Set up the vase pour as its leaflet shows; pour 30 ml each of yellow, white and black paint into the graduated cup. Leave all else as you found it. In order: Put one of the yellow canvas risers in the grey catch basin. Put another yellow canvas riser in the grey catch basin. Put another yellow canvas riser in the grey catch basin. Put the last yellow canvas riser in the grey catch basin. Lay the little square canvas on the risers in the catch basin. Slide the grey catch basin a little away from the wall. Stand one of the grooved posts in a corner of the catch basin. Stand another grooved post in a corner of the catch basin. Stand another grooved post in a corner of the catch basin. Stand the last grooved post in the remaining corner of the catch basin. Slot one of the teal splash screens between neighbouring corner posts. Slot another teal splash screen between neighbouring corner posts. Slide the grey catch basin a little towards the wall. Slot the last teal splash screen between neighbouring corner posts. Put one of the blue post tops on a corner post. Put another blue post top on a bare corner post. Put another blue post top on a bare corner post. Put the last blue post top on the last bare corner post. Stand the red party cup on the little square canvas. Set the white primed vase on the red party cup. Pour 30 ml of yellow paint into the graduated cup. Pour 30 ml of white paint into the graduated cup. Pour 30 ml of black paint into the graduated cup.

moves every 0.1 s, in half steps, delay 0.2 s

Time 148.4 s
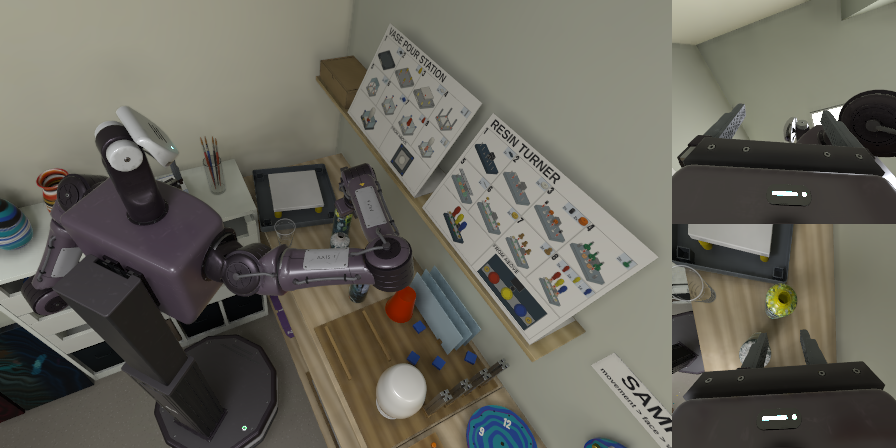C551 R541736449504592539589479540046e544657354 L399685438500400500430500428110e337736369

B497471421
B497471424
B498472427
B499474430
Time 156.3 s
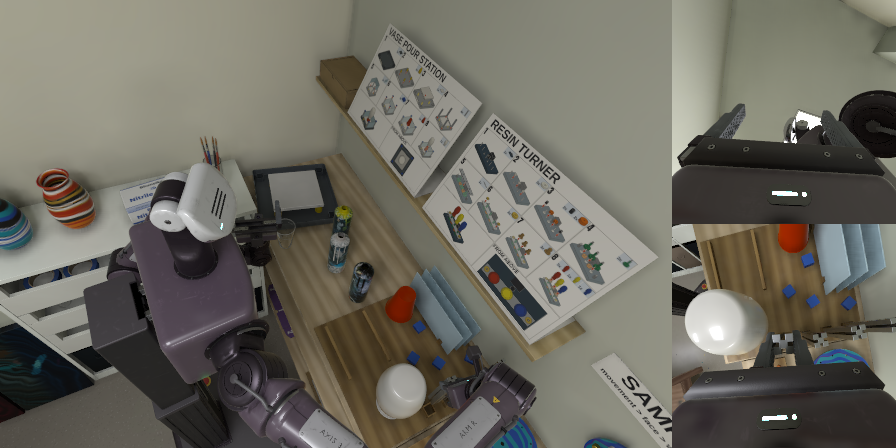C551 R597740325488591540596499529024e541666259 L467685412500400500402500482110e378736392

R487410536498554498500
R486430520498556500500
R488446506500558500500
R486456496500558500500
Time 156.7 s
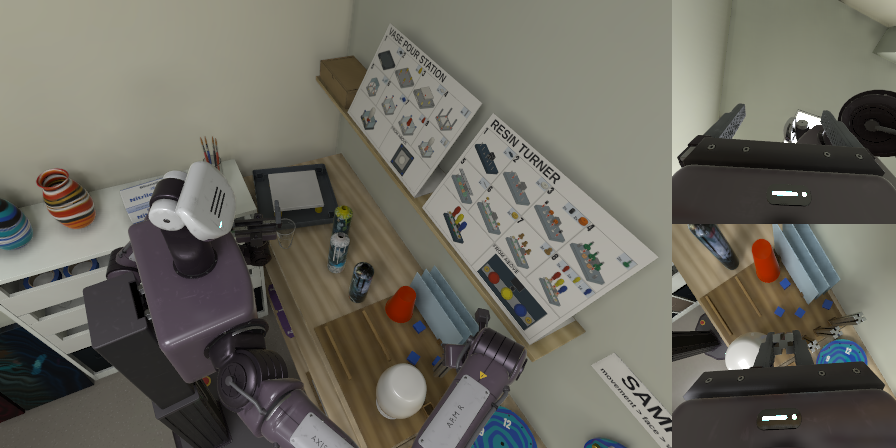C551 R595718335505591541600498492024e538662256 L466685412500400500402500482110e378736392

R484464492498558500500
R482470490498558500500e490480498
R480474490498558498500e486466500
R476476492500558498500e490468504
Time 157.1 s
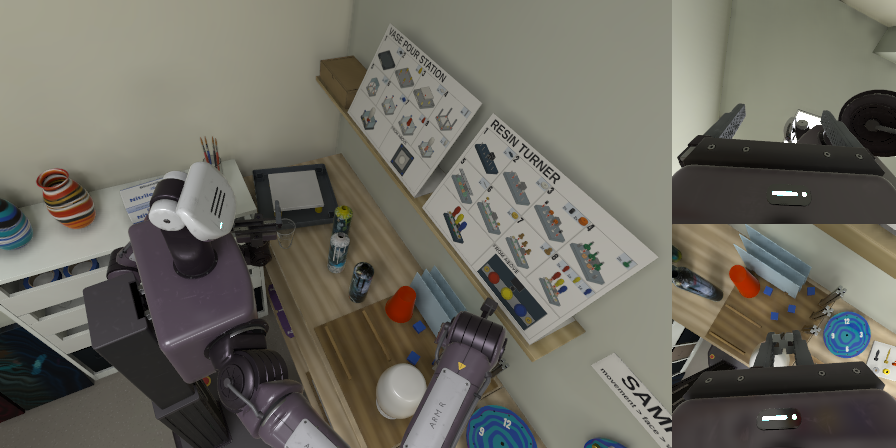C551 R593709335522591534586498450024e535661254 L467685412500400500402500482110e378736392

R472482492500558500500e494466510
R472486492500560500500e492454516
R470488494502560500500e488442522
R466490497502558498500e484436526
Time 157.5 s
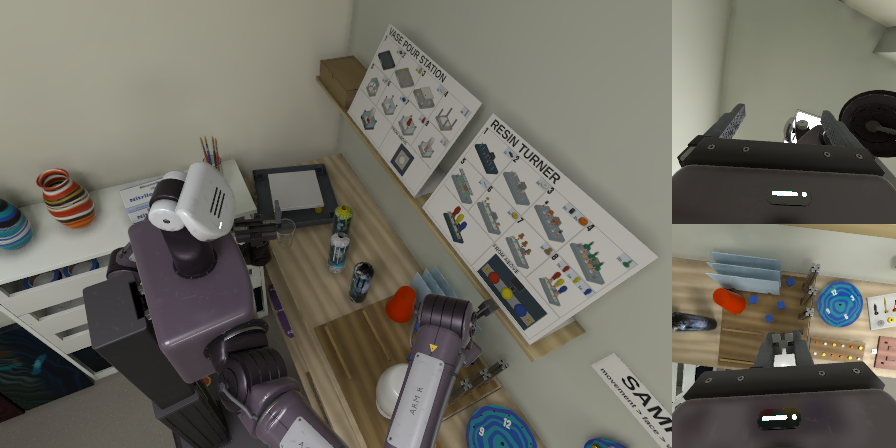C551 R588704333535591521556497417024e533654254 L467685412500400500402500482110e378736392

R462494497502558498500e483434534
R460496497502556500500e485438540
R464494497502550500500e487446540
R470496498502542500500e487454536
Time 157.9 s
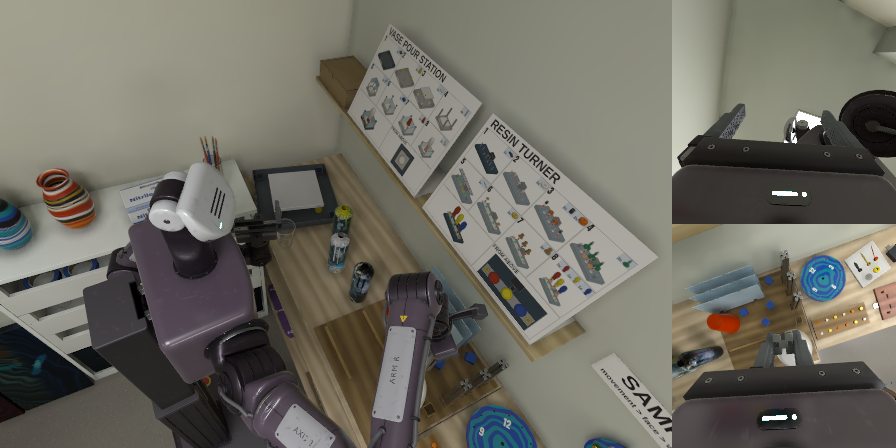C551 R581702331542591505515498401024e529641259 L467685412500400500402500482110e379736392

R478498500502532500500e490468528
R484498500500520498500e494480520
R490498500500510500500e498490510
R496496500
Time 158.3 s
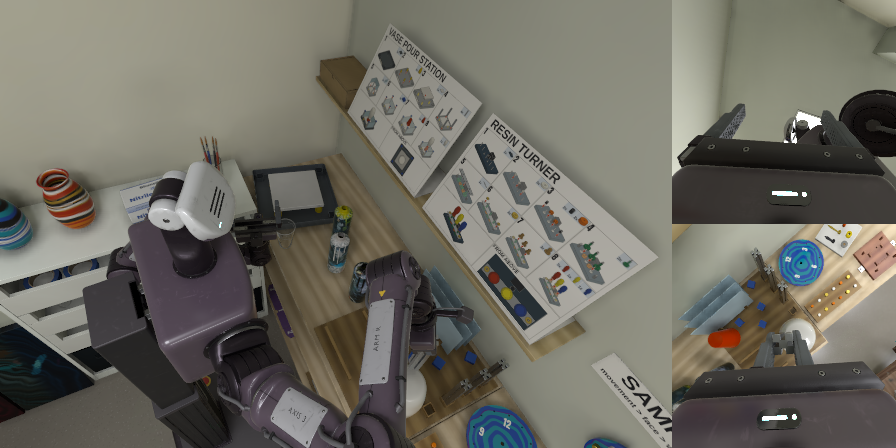C551 R575702331541591492482500402024e526631267 L467685412500400500402500482110e379736392

hold
hold
hold
R496498500500500498500 B501501504
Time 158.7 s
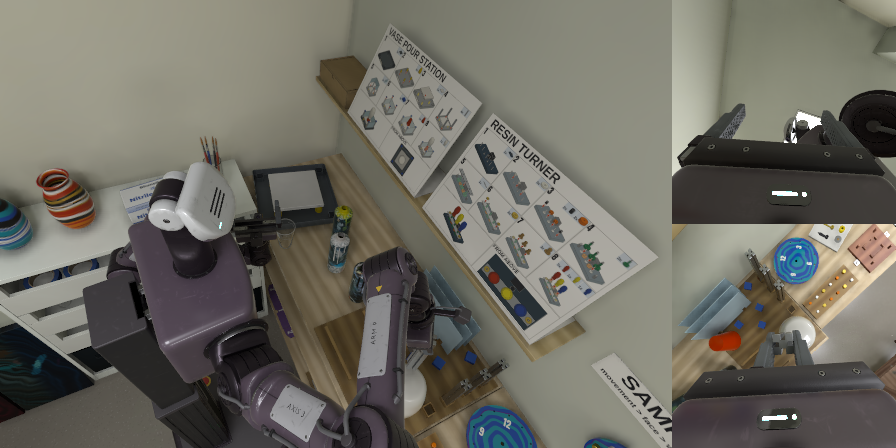C551 R575702331541591490478500402024e526630268 L467685412500400500402500482110e378736392

B502502512
B504504521
B505506529
B507508536
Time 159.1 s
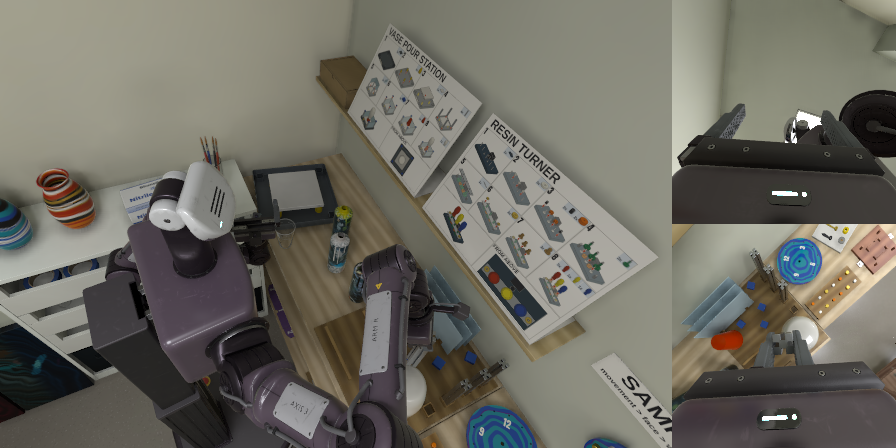C551 R575702334542590492480500402024e527630270 L465685413500400500402500479110e378736391

B508509543
B509511550
B510512557
B511513563
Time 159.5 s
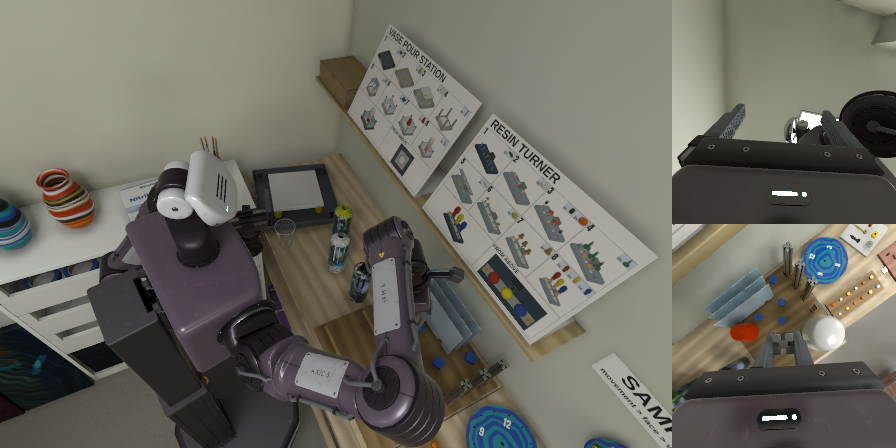C551 R576702356542591497492500400024e536630284 L458685421500400500405500468110e374736389

B512514568
B513515571
B513516575
B513517578
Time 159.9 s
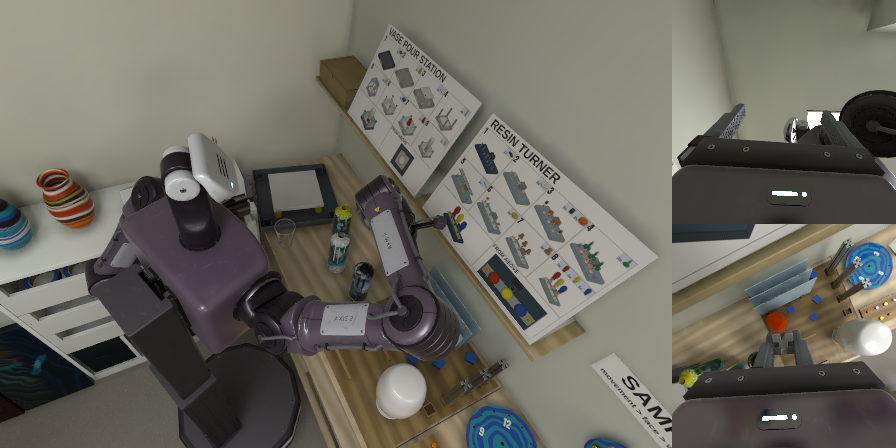C551 R572702391542591505512500401024e546630311 L443685431500400500414500450110e368736383

B514517580
B514517580
B514518580
B514518580
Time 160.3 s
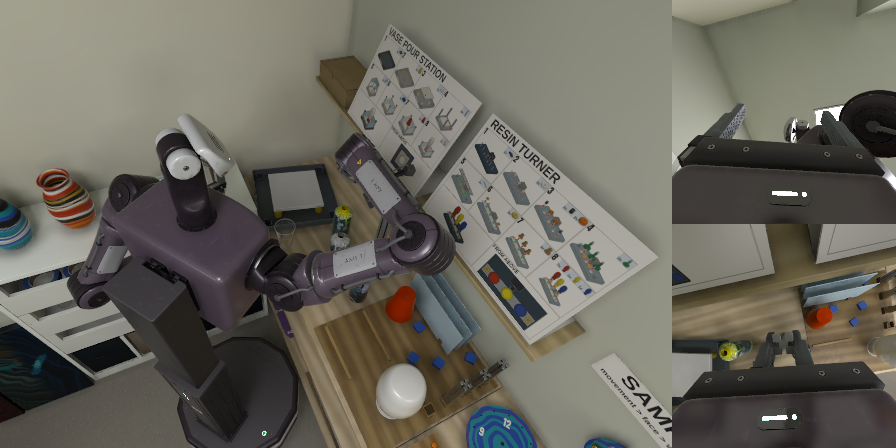C551 R558702431540590515536500407024e552630347 L423685439500400500428500430110e361736374

B513517578
B513516575
B512515572
B512514568
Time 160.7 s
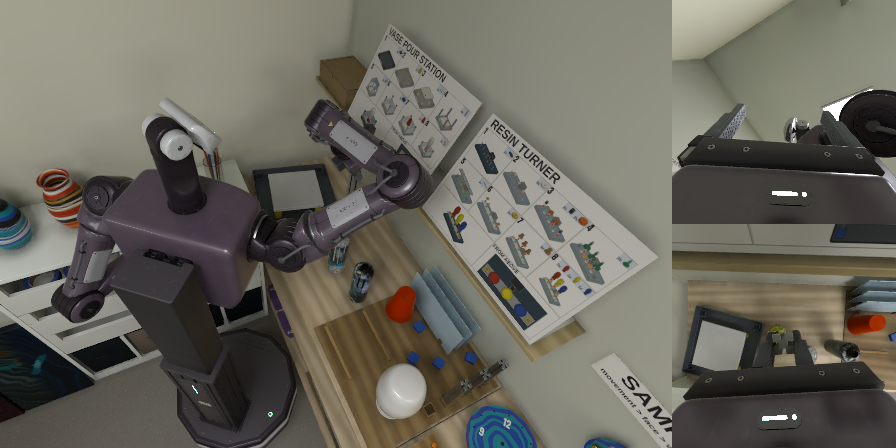C551 R534702467535591524557500418024e549630385 L401685442500400500447500415110e357736364

B511513563
B510512557
B509511551
B508509545
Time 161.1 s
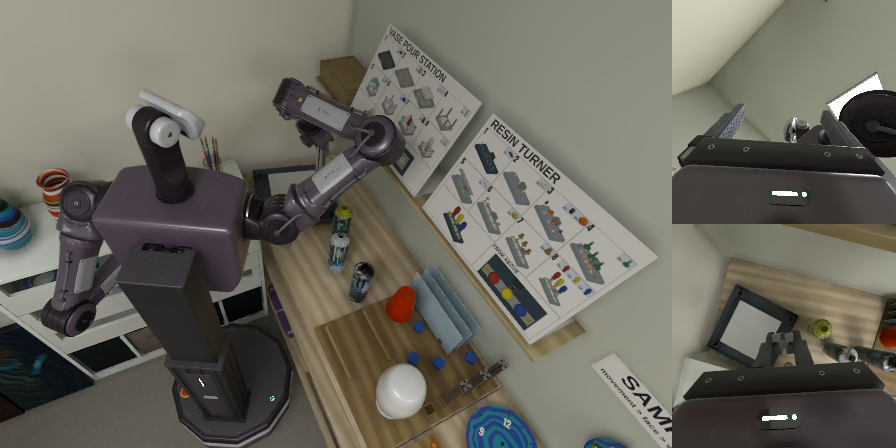C551 R508702492529590531573500432024e539630415 L383685440500400500466500406110e356736354

B507508538
R501498497 B505506530
B504504521
B503502513
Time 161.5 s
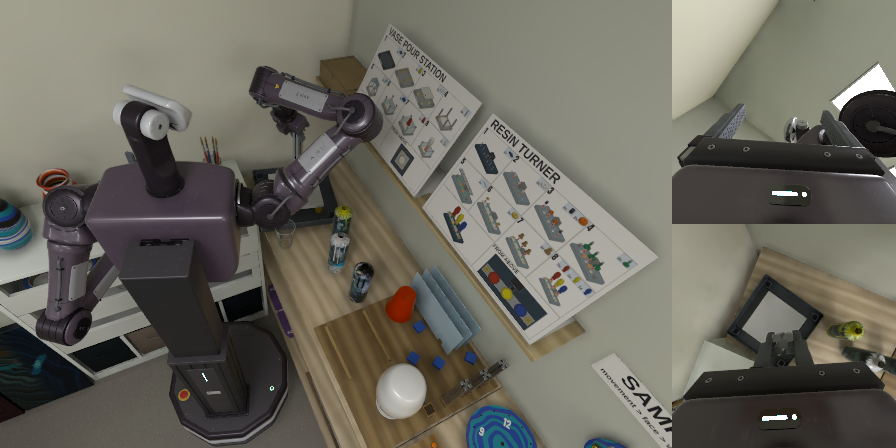C551 R488702505525590535581500442024e529630434 L372685437500400500479500402110e356736348

hold
hold
hold
hold
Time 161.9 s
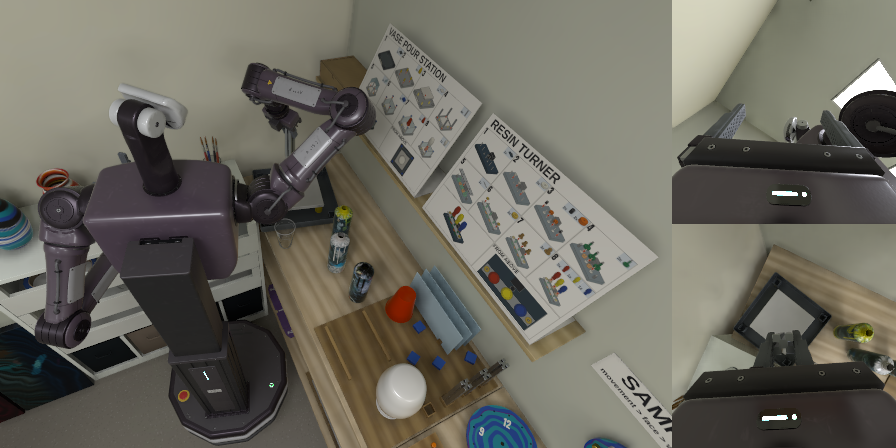C551 R483702508524590535583500445024e525630440 L369685436500400500482500402110e357736346

hold
hold
R489520506501492497500
R485546516502486495500
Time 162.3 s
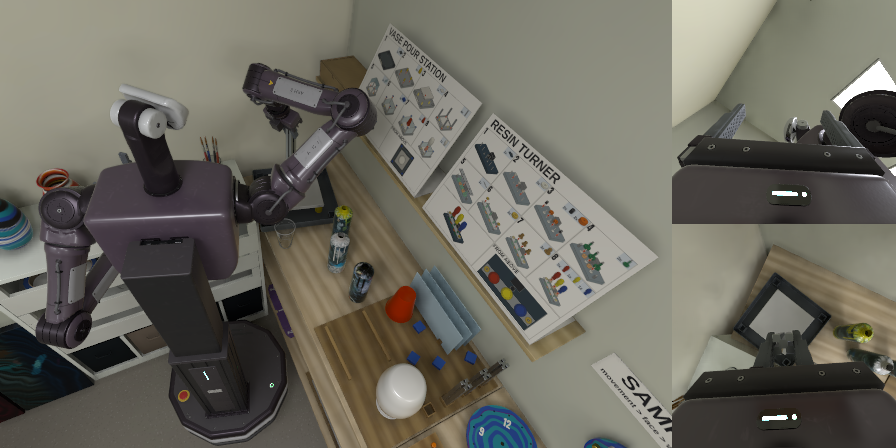C551 R484702508524590535583500445024e525630440 L369685436500400500482500402110e357736346

R487568539504492494500
R494580564504502494500
R505578583505518496500e446512573
R517570594506532498500e438518576
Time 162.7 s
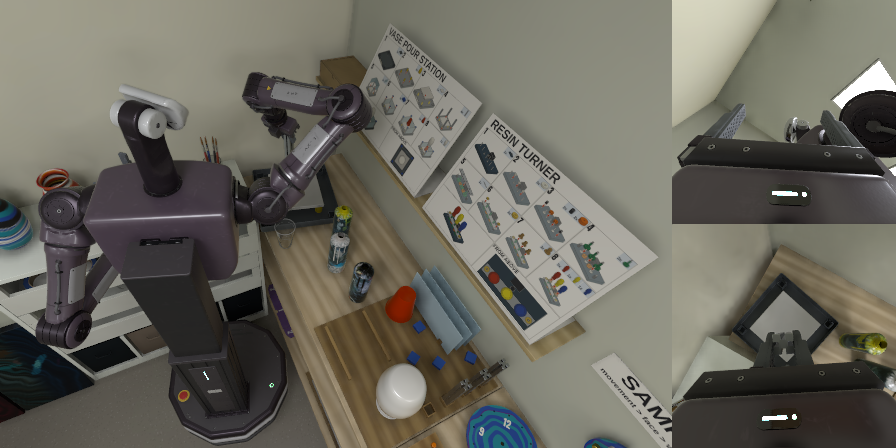C551 R482714514525589538586498449024e523631446 L369685436500400500482500402110e357736346

R527564597506538500500e436530577
R535560596507542502500e447550575
R546556592505546502500e454568572
R559554587501548504500
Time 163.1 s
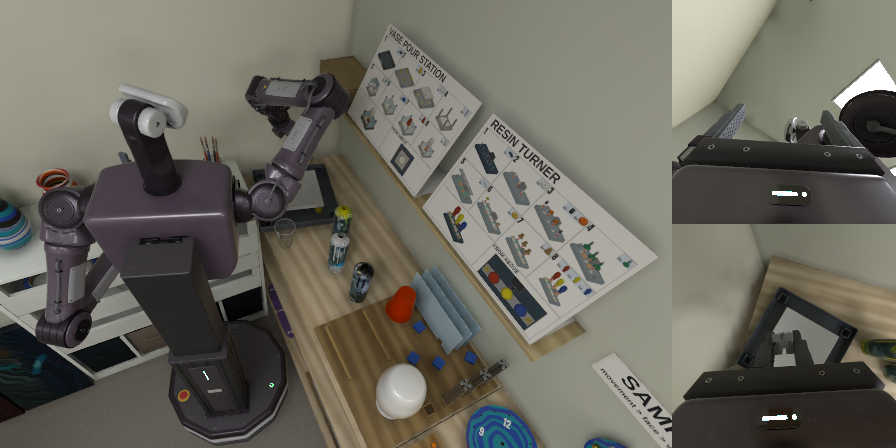C551 R486730536535587534571498430024e510636463 L369685436500400500482500402110e357736346

R572550576500546506500
R580542562498544507500e469578543
R576538545498538507500e470580539
R565538532498532507500e467582531
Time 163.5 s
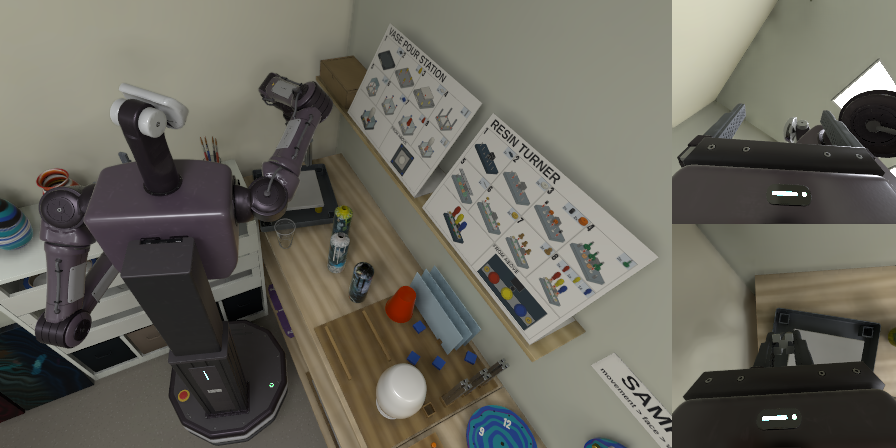C551 R500742554542589520543500410024e500651477 L369685436500400500482500402110e357736346

R538534516499518504500
R513530502
R499516498
hold
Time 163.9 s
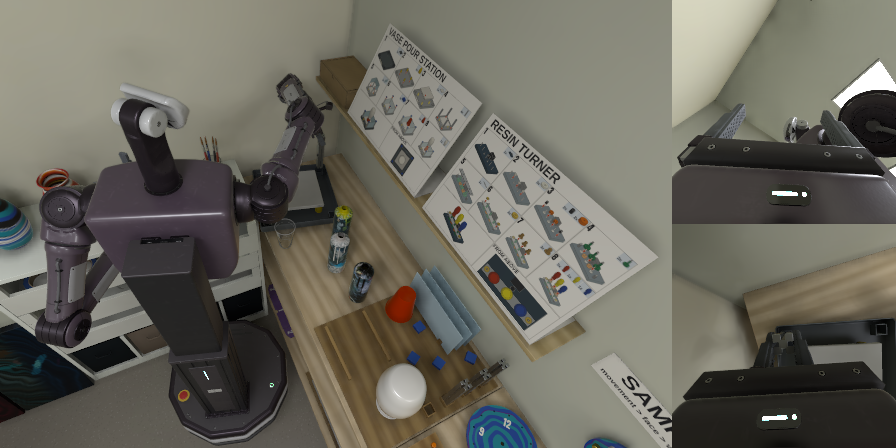C551 R512751561541591510525500403024e495667483 L370685436500400500482500402110e357736346

R499496496500502500500
hold
hold
hold
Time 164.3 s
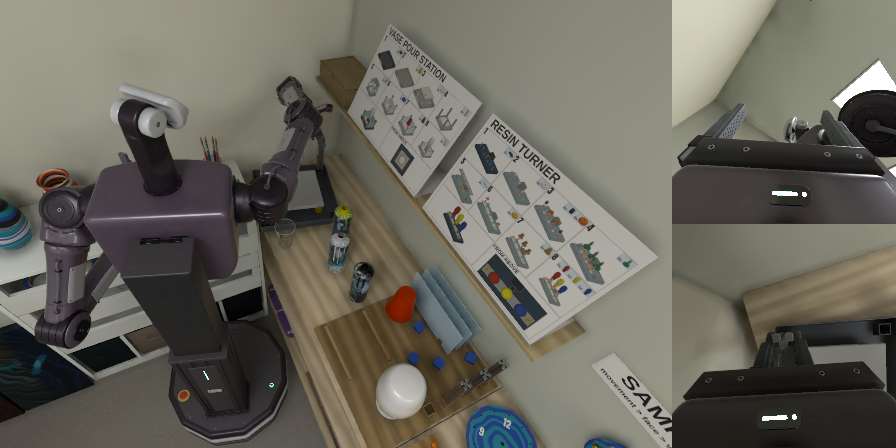C551 R512753561541591510524500403024e494668483 L369685436500400500482500402110e356736346

hold
R500496494
hold
hold
R499496496
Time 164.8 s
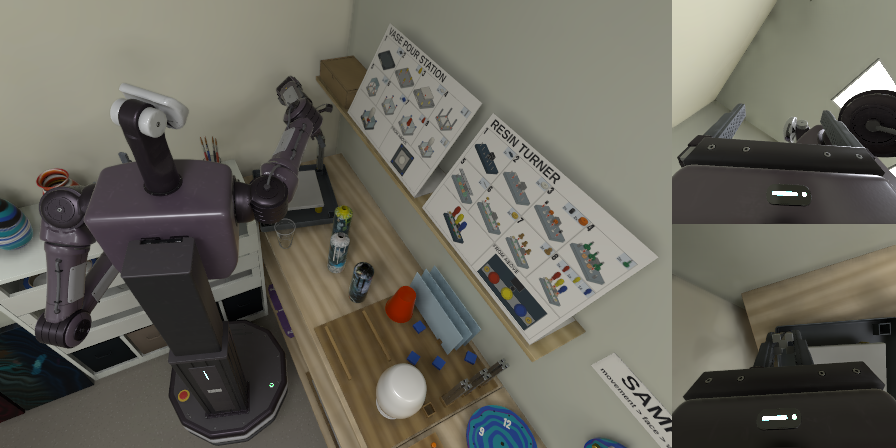C551 R512753561541591510524500403024e494668483 L369685436500400500482500402110e357736346

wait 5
R499500496
R498504494
R497508492
R497508492
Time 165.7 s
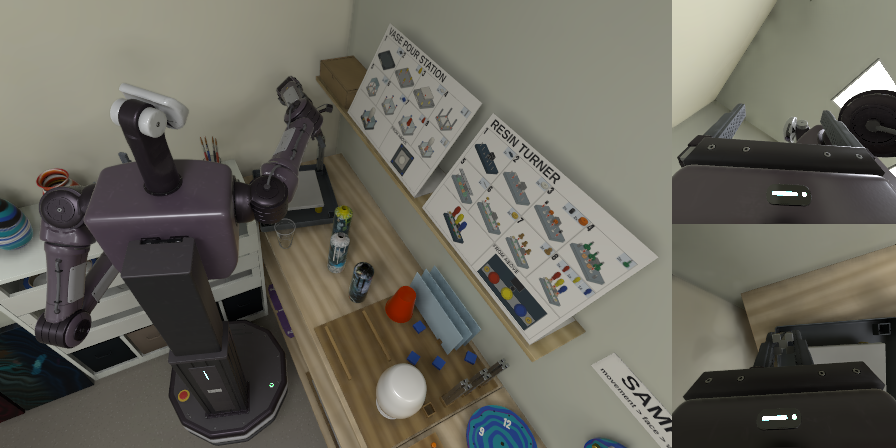C551 R512753561541591510524500403024e494668483 L369685436500400500482500402110e357736346

R498508494
R499508496500498500500
R499508496
R498510494
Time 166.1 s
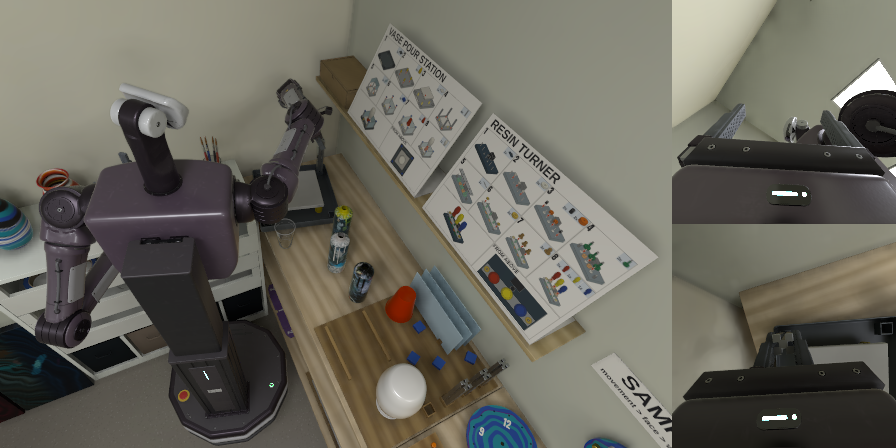C551 R512755560541591510524500403024e495669483 L369685436500400500482500402110e357736346

R498514494
R499516496
R499516496
R499518496
